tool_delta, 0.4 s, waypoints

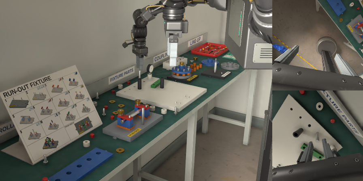R 19 675 2085, 0 100 0, -39 0 92, 28. L 111 339 1150, 0 100 0, 2 0 100, 110. Base. Camera 781, 0 37 93, 100 0 0

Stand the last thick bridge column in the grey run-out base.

R500500531500500500500 L500500500 B500500500
